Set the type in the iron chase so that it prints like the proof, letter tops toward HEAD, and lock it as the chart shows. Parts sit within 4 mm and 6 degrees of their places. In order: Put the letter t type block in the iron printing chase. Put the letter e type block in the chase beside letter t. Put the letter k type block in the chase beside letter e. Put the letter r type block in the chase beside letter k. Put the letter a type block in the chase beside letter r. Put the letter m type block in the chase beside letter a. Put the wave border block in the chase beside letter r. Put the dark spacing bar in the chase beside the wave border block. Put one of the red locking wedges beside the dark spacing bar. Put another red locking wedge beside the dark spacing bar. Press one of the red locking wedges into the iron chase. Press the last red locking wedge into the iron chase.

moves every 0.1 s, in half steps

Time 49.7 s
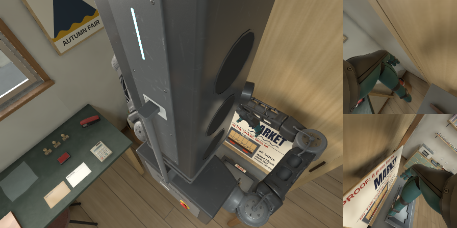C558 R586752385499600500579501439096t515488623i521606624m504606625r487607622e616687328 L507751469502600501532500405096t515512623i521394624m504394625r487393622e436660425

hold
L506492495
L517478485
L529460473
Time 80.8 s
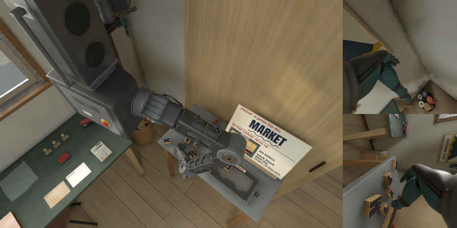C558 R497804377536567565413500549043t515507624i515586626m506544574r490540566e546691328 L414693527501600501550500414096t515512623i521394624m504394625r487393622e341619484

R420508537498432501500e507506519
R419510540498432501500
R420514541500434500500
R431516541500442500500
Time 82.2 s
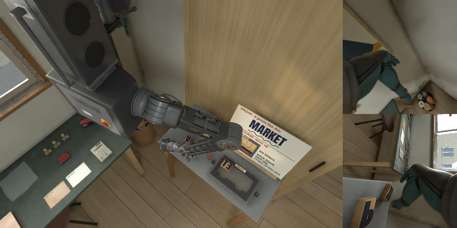C558 R471809391487567573402499483043t515507624i515586626m506544574r490540566e548700346 L414693528501600501550500414096t515512623i521394624m504394625r487393622e341619484

R499518512
R496536524500502500500
R494542529
R496538524t500506500i500495500
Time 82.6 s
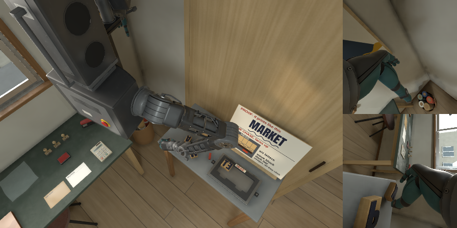C558 R470816395487567573401499483042t515507624i515586626m506544574r490540566e546705350 L414693528501600501550500414096t515512623i521394624m504394625r487393622e341619484

R498530521t500512500i500489500
R498520514t500512500i500488500
R498510505t500501500i500499500
Rt500503499i500496499m500500499r500500499
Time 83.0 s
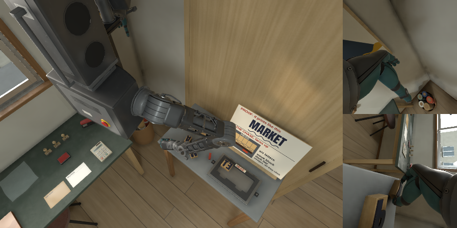C558 R470820397487567573401499484032t515514625i515579626m506544574r490540566e545709353 L414693527501600501550500414096t515512623i521394624m504394625r487393622e341619484

Rt501510498i501489498m500500497r500500497
Rt501516497i502484497
Rt501515498m500500497r500500497
R500500500t501517497i502482497m500500497r500500497
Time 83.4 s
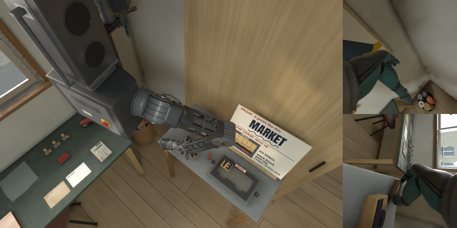C558 R470820398487567573401499484029t515516624i515577625m506544571r490541562e545709353 L414693528501600501550500414096t515512623i521394624m504394625r487393622e341619484

Rm500500497
Rm500500497r500501497
Rm500500497r500501497
hold
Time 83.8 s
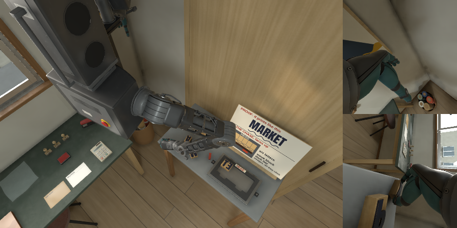C558 R470820398487567573401499484029t515516624i515576625m506544567r490542558e545709353 L414693528501600501550500414096t515512623i521394624m504394625r487393622e341619484

Rm500500497r500501497
hold
hold
R502502499m500501498r500501499
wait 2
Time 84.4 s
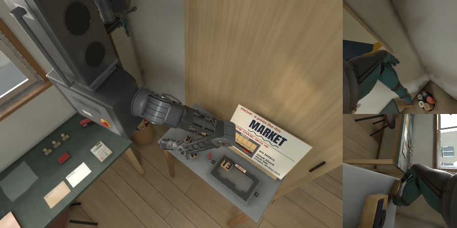C558 R470820398487567573401499484029t515516624i515577625m506545563r490543556e545709353 L414693528501600501550500414096t515512623i521394624m504394625r487393622e341619484

R502484499
R505466496500502500500
R520454486500514500500
R538454478500530500500
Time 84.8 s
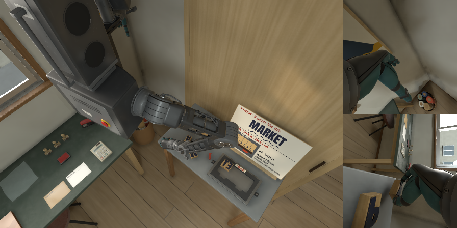C558 R472814397490567574401499487029t515516624i515577625m506545563r490543555e547704349 L414693528501600501550500414096t515512623i521394624m504394625r487393622e341619484

R561460461500548500500
R577466453502558499500
R587474449502564499500
R590480452502566499500
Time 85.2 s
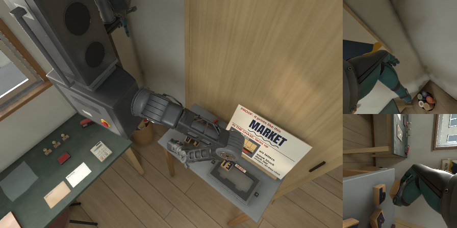C558 R487807388518567572403500525029t515516624i515576625m506545563r490543555e546695332 L414693527501600501550500413096t515512623i521394624m504394625r487393622e341619484

R590484452502568499500
R590486452502568499500
R588488453500566500500
R589492454500566500500
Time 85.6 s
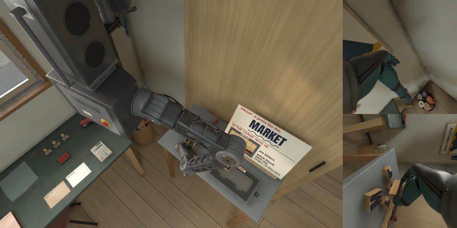C558 R507804378549567555425500566029t515516624i515576625m506545563r490543555e545691326 L414693528501600501550500414096t515512623i521394624m504394625r487393622e341619484

R590492456502568499500
R588494457501568497500
R590496456499566498500
R593496457500566500500
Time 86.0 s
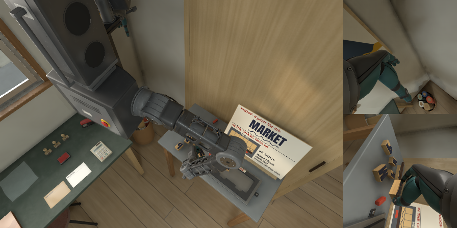C558 R527803368569567527463501593029t515516624i515576625m506545563r490543555e545689324 L414693528501600501550500414096t515512623i521394624m504394625r487393622e341619484

R593498459502568499500
R594500461502568499500t502517498
R594502461502568499500
R596502460500566500500
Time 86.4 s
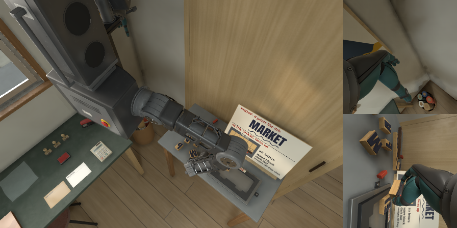C558 R547803358574567492510500599030t515516624i515576625m506545563r490543555e545687323 L414693528501600501550500414096t515512623i521394624m504394625r487393622e341619484

R598506459500566500500
R599510461502566499500
R586514467502558499500
R569516473501548502500
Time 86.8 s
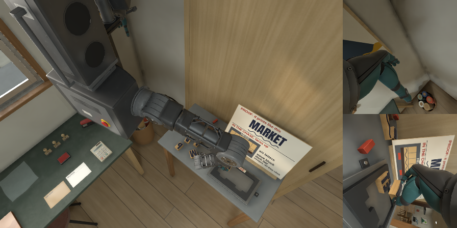C558 R566805348564566461552500585030t516516624i515576625m506545563r490543555e546686324 L414693528501600501550500414096t515512623i521394624m504394625r487393622e341619484

R549520482501534502500
R533522489500522500500e503518516
R514516496500512500500
hold
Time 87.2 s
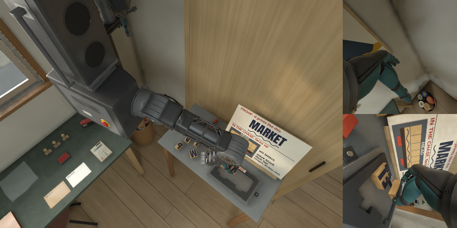C558 R573808345555567450567500575030t516516624i515576625m506545563r490543555e546689327 L414693528501600501550500414096t515512623i521394624m504394625r487393622e341619484

R499500498500500500500
R500500500
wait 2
R500500500
hold
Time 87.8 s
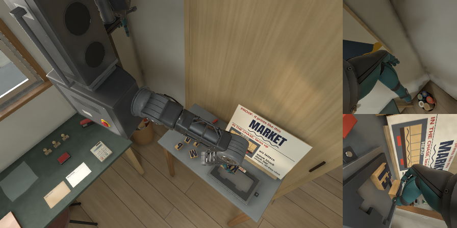C558 R573809345555567450567500575030t516516624i515576625m506545563r490543555e546689327 L414693528501600501550500414096t515512623i521394624m504394625r487393622e341619484

hold
R500514500
R500530500
R498534501502502499500
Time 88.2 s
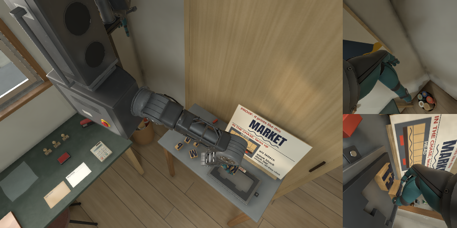C558 R573812345555567450567500575030t516516624i515576625m506545563r490543555e546691328 L414693528501600501550500414096t515512623i521394624m504394625r487393622e341619484

R499528503
R499520507
R498512510
R497506508
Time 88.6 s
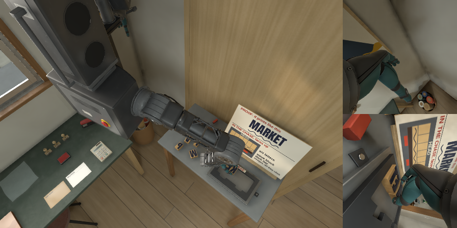C558 R572816346555567450567500574030t515516624i515576625m506545563r490543555e545696329 L414693527501600501550500414096t515512623i521394624m504394625r487393622e341619484

R500504504t500514498i501487498
Rt500505500i500496500
Rt500499500i500501500
Rt501497500i501503500
Rt501495500i501505500
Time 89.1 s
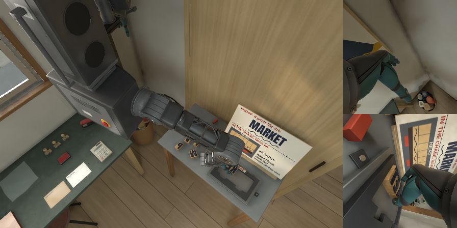C558 R572816347555567450567500574033t515514625i515578625m506545563r490543555e545696330 L414693527501600501550500414096t515512623i521394624m504394625r487393622e341619484

Rt500495500i500506500m500499505r500498504
Rt500497500i500504500m500499506r501497506
Ri500501500m500500506r501497507
Rm500500506r500499506
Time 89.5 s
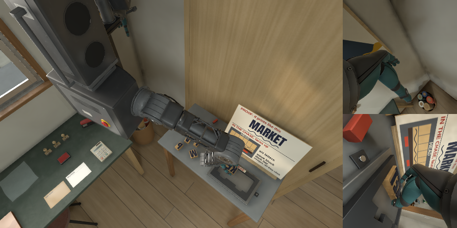C558 R572816347555567450567500574039t515510625i515584625m506544568r490540561e545696330 L414693528501600501550500414096t515512623i521394624m504394625r487393622e341619484

Rm500500505r500500504
hold
Rm500500502r500500501
Rr500500501
R500498500
